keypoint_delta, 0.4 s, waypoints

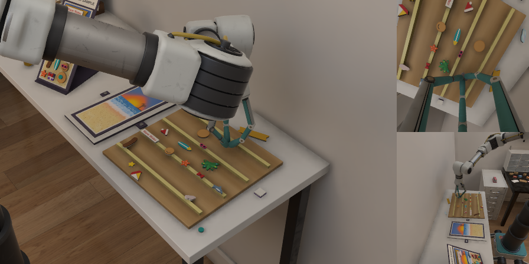R 71 876 992, -1 100 0, 80 1 60, 3, tips 0 -6 198, 10 5 199, -6 2 197. Base. Camera 925, 0 65 76, 100 0 0

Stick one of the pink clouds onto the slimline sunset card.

R424498580519499496486499505t500504499i491495496m507498497 B500500500
